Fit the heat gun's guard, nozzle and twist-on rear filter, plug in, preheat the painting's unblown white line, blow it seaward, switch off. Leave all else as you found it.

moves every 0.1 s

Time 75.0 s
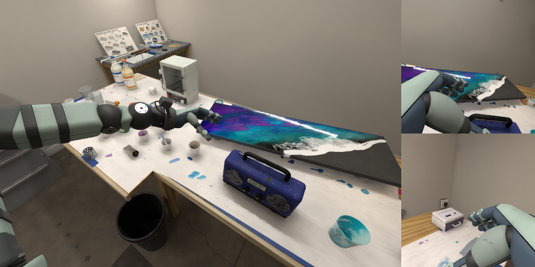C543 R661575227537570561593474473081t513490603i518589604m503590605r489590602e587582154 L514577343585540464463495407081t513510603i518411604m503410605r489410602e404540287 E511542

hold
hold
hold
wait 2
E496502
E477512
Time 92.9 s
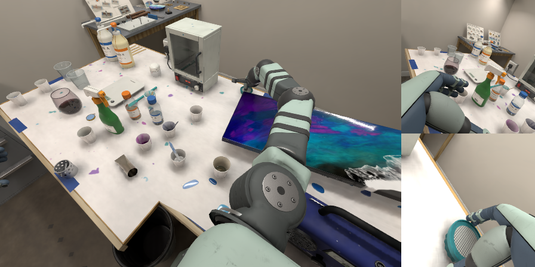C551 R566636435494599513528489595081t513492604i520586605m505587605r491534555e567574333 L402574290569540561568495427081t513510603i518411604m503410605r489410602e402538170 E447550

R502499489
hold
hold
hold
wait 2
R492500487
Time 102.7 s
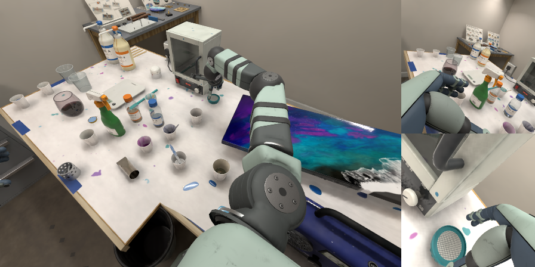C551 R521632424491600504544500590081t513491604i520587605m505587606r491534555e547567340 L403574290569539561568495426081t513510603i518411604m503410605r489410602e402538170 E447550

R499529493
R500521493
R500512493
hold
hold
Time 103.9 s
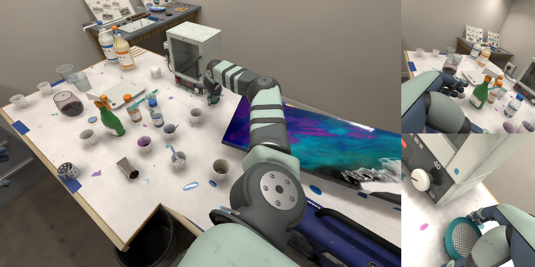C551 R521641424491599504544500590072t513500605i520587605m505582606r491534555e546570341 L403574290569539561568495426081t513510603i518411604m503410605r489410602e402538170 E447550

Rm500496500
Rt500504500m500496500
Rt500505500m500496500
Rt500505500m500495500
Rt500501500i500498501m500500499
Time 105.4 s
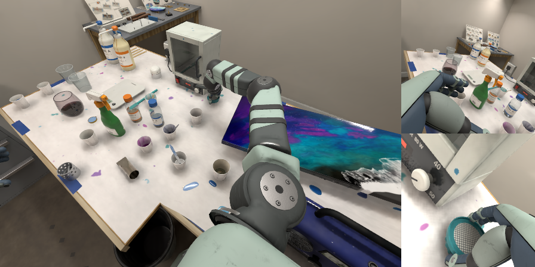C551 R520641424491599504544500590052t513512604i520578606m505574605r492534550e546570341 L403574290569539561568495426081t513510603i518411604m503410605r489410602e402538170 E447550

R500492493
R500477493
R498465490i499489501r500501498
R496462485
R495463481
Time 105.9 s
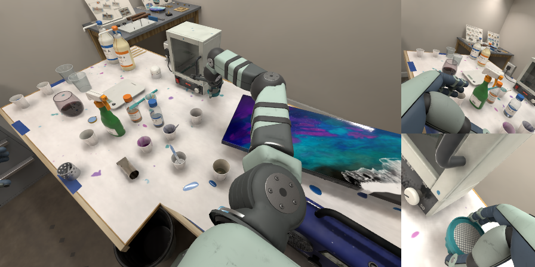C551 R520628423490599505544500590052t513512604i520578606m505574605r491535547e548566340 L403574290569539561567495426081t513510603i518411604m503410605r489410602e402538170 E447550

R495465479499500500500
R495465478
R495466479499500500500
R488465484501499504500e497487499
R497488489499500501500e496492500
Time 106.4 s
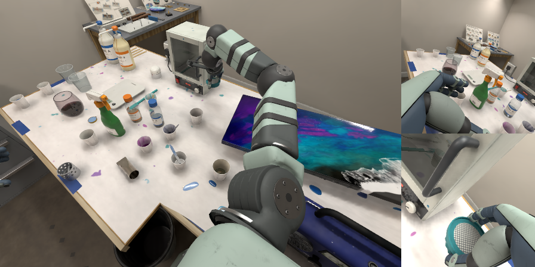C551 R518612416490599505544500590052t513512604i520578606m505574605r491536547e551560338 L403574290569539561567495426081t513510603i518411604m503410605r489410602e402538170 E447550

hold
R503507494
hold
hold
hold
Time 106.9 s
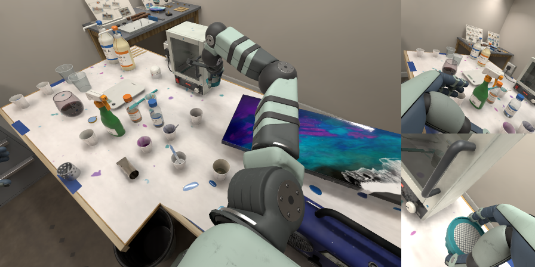C551 R518610415490599505544500590052t513512604i520578606m505574605r491536547e551559338 L403574290569539561568495426081t513510603i518411604m503410605r489410602e402538170 E447550

hold
R498501493
hold
hold
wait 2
Li501500500r500507501
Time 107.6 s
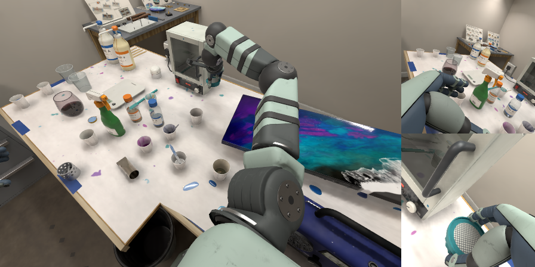C551 R518610415490599505544500590052t513512604i520578606m505574605r491536547e551559338 L403574290569539561568495426081t513510603i518411604m503410605r489410602e402538170 E447550

R499501494 Lm501500500r500532497
Li502500500m502500500r501553476
Lr502547460
Lr501524458
hold
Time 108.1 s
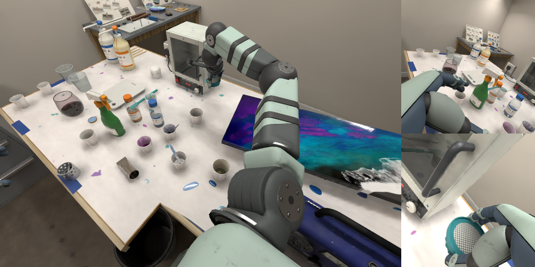C551 R518610415490599505543500590052t513512604i520578606m505574605r491536547e551559338 L403574290569539561568495426081t513510603i520411604m505410605r491467566e402538170 E447550

Lr501499491
Lr501500497
R493499489498500501500e495496500 L498501496501500500500t500499500i500502501m500501500
R484494480496499503500e493486499 L497501494503499500500t500494502i500505502m500503501r500500498
R478490473494499505500e492480497 L496502492504498500500t500499500i500501500m500501500r500500499
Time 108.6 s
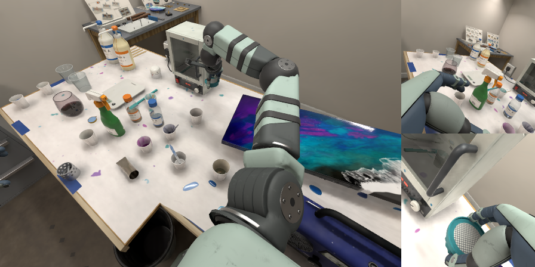C551 R515609412488599503543503590052t513512604i520578606m505574605r491536547e550555337 L403574290569538562568497427081t513509604i520413605m505411605r492466556e402539169 E447550

R475489468492500507500e492481497 L495503490505498501500m500501500
R471487464491500508500e492482496 L495503490506498501500t500501500
R467486460490499509500e491484497 L495503490507498500500i500499500
R465485459489499509500e492487496 L494504489507498500500
R464485459489499510500t500526494m501483498r500501500e493489497 L493504489507498500500
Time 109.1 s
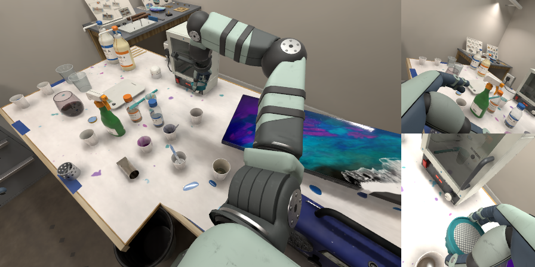C551 R500601395474596488540522589052t513512604i520578606m505574605r491536547e547543334 L401575286566531568571505429081t513509604i520412605m505412605r492466555e401544164 E447550

R464485459489498510500e493487496 L495504490508498500500
R464486459489498510500e494486494 L495504490508498500500
R464486459489498510500e494486493 L495504489508498500500
R464487459489499510500e495487493 L494504489508498500500
R463488458489499510500e497491495 L494504489508498500500
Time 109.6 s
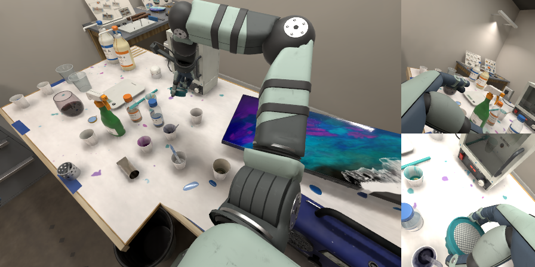C551 R483594377460587472533542585052t512512604i520578606m506574605r491536547e544532329 L399576282564522574573514433081t513508604i520413605m505412605r492466555e399551160 E447550

R463491459489498510500e499500501 L494504490507498500500
R462493458489498511500 L495504490507498500500
R463494459489498510500 L495504490508498500500
R463494458489498510500e500516510 L495504490508498500500
R462494458490499510500 L494503490508498500500
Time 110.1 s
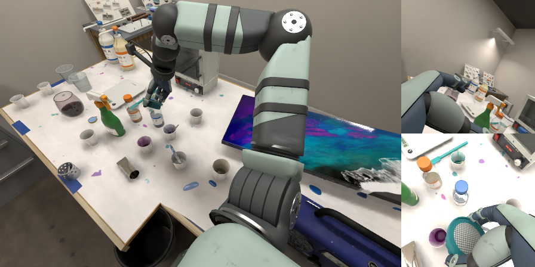C551 R462588354446570454520564574052t512512604i520578606m506574605r491536547e540530328 L396578278560511579575524439081t513508604i520413605m505412605r492466555e398558157 E447550

R463494459489499511500 L494503490508498500500
R463494459489498511500 L494504490507498500500
R463494459490498510500t502526494i499490501 L495504490507498500500
R462494458490499510500 L496504491508498500500
R462494458489499511500 L495504492508498500500
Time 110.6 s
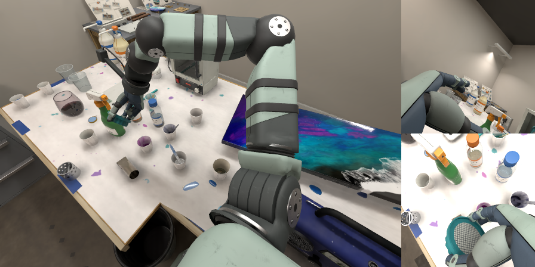C551 R442584333436550441505579561052t512512604i520578606m506575605r491536547e534533331 L394579274557501582577532446081t513508604i520413605m505412605r492466555e398564157 E447550

R462494459489499511500 L496504494508498500500
R463494459490498510500 L499503497508498500500
R462494459490498510500 L502502501506498500500
R462494459489499511500 L504501506
R463494459489499511500 L506500509
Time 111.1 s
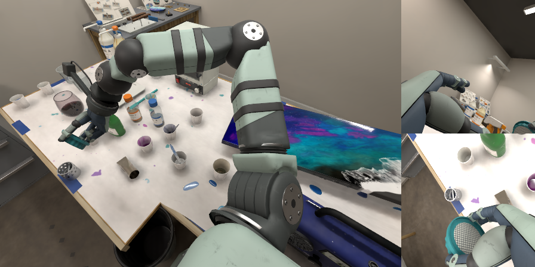C551 R423580312431525432488589544052t512512604i520579606m506575605r491536547e524536333 L394580274555492583579538452081t513508604i520413605m505412605r492466555e396568161 E447550

R465495462491499510500 L507500508501500500500
R468495465492499508500 L506500507
R475496473493499506500t503526494 L504500505
R483497481495499505500 L502500503
L501500501
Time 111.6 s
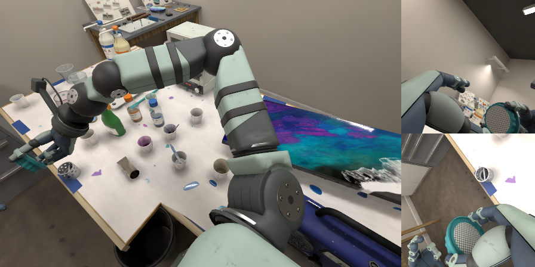C551 R409577297430506428475592532052t514512604i520579606m506574605r491536547e512539332 L398579278555492583579538452081t513508604i520413605m505412605r492466555e395568165 E447550

hold
hold
hold
R499501498
hold
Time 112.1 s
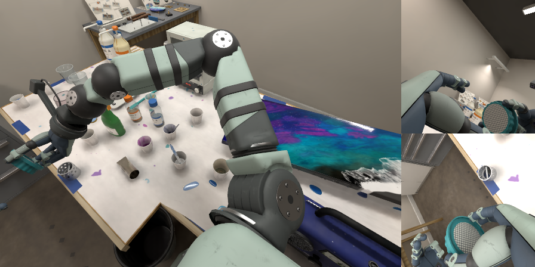C551 R408577296430505428474591531052t514512604i520579606m506574605r491536547e512539332 L398579279555492583579539452081t513508604i520413605m505412605r492466555e395568165 E447550

R498502499 L498502497
R498503500 L498502497
L498502497
hold
R499500498
hold
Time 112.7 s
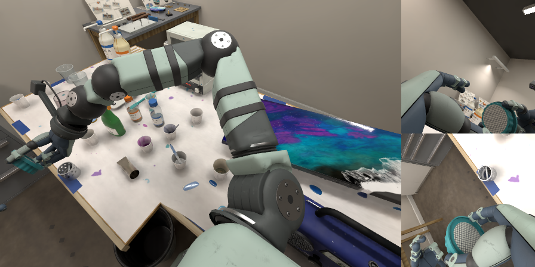C551 R408578297431505428474591531052t514512604i520579606m506574605r491536547e511540332 L397580278555492583579539452081t513508604i520413605m505412605r492466555e395568164 E447550

L501501501500499500500
L507502511499497500500
L513502521498496499500
L516502526499496499500
L515501524499497500500
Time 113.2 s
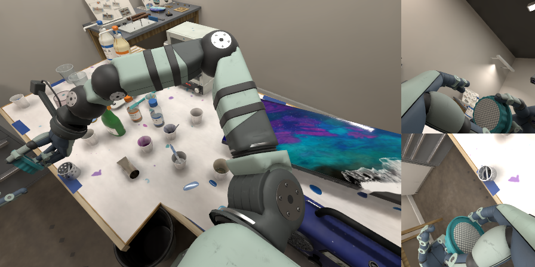C551 R408578297430505428474591531052t514512604i520579606m506574605r491536547e511540332 L402580287550493586582537456081t513508604i520413605m505412605r492466555e393568171 E447550

L513500520
L509499515
L505500507
Rt500526494 L501501501
hold
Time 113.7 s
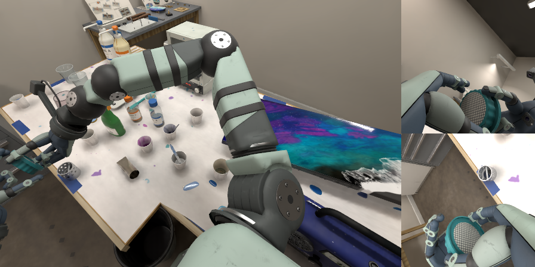C551 R408578296430505428474591531052t514512604i520579606m506574605r491536547e511540332 L406580293549494587582537456081t513508604i520413605m505412605r492466555e393568179 E447550

hold
Lt500496501i500502501m500502500
Lt500494501i500505501m500504500
Lt500494500m500505500
Lt500496500i500503500m500505500
Lt500497500i500503500m500505500
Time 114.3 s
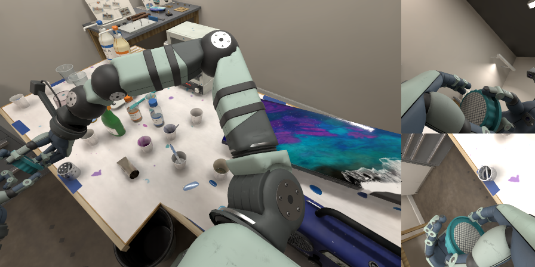C551 R408578296431505428474591531052t513512604i520579606m506574605r491536547e511540332 L406580293549494587582537456071t513502605i520418606m505417605r492466555e393568179 E447550

Lt500496500m500505500
Lt500496500i500503500m500505500
Lt500496500m500505500
Lt500496500i500502500m500505500
Lt500496500i500502500m500505500
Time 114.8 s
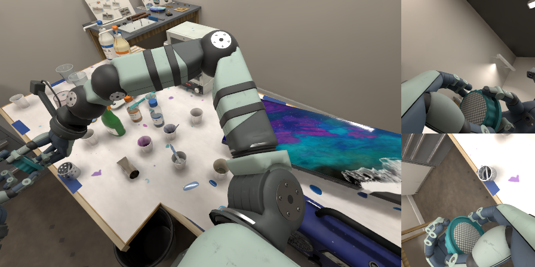C551 R408578296431505428474591531052t513512604i520579606m506574605r491536547e511540332 L406580293549494587582537456061t513497605i520422606m505425605r492466555e393568179 E447550

Li500502500m500505500
Lt500496500i500502500m500505500
Lt500501500i500502500m500505500
Li500502500m501500500
Li500502500
Li500502500m500499500
Li500502500
Li500502500
Li500502500
Li500502500
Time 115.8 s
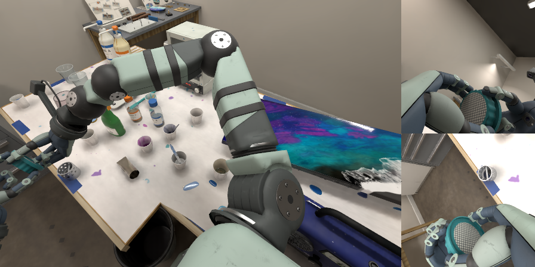C551 R408578296430505428474591531052t513512604i520579606m506575605r491536547e511540332 L406580293549494587582537456055t513496605i519429606m505429606r492466555e393568179 E447550

Li500503500
hold
Li500503500
Li500503500
Lt500501500i500504500
Lt500495500i500501499m500503499
Lt500485499i500506499m500508498r500500498
Lt501475497i499510498m500512497
Lt501474497i499512499m500512498r500500497
Lt502473496i499515498m500515497
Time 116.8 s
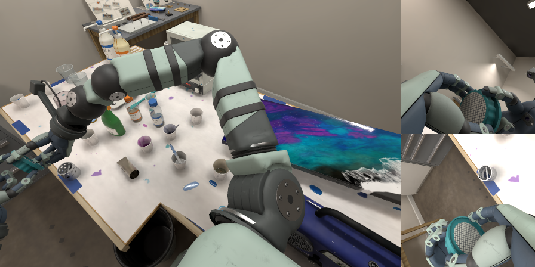C551 R408578296430505428474591531052t513512604i520579606m506575605r491536547e511540332 L406580293549494587582537456049t513493605i520432605m505431605r492466553e393568179 E447550

Lr500500498
Rt502526494m499483498 Lr500500498
Lm499514497r500500498
hold
Lt501473495r500500498
hold
hold
L500501498r500499498
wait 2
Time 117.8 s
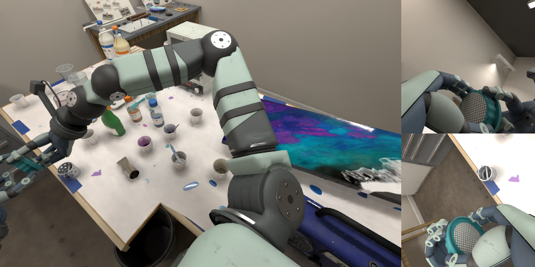C551 R408578296431505428474591531052t513512604i520579606m505575606r491536547e511540332 L406580293549494587582537456049t513493605i520433605m505431605r492465547e393568179 E447550

Rt502525494i499490500
Rt501512498i499495500m500492499 Lr499499500
Rt500499500i500501500m500500501
Rm500501500
hold
Rt500501500i500500501m500501500
Rt500499500i500501501m500501500
Rt500495500i500505500m500505500r500500501
Rt500487500i500507498m500508499r500499504
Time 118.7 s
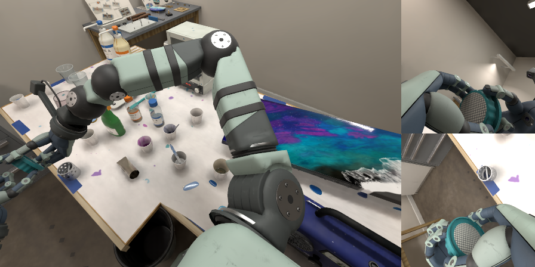C551 R408578297430505428474591531060t513508604i520584606m505578606r491537547e511540332 L406580293549494587582537456049t513493605i520433605m505431605r491464547e393568179 E447550

Rt500483499i500507497m500510499r500497505
Rt500486499m500509500r500498506
Rt500493499i500505498m500505500
Ri500505498m500501500r500500503
Ri500503499r500500502
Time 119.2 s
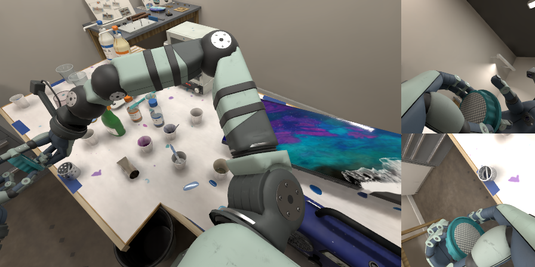C551 R408578296430505428474591531081t513492604i520589604m505589606r491534554e511540332 L406580293549494587582537456049t513493604i520433605m505431605r491464547e393568179 E447550

Ri500501500
Ri500499500
hold
hold
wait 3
R500500499
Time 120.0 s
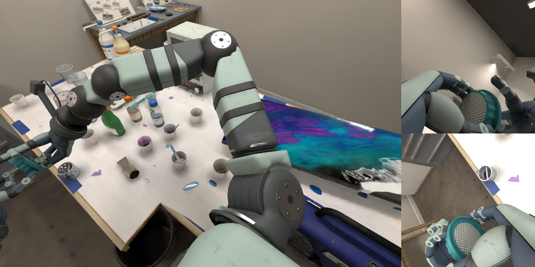C551 R408578296431505428474591531081t513492604i520589604m505588605r491534555e511540332 L406580293549494587582537456049t513493604i520433605m505431605r491464547e393568179 E447550

hold
Ri500499501
R499500498
Ri500498501
R502500501
